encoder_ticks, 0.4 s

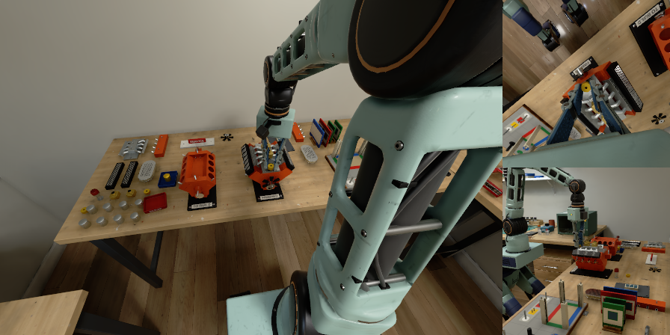R joints 15 8 14 111 -2 62 -157, 435 -10 960, -1 0 -100, 38 92 0, 19. Torso joints 254. Base. Camera 0 123 1392, 70 -11 -71, -15 -99 0
2213,2145,2211,3307,2021,2750,263,19,254,0,0,2048

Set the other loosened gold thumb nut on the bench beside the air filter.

2213,2144,2211,3306,2021,2751,269,34,254,0,0,2048
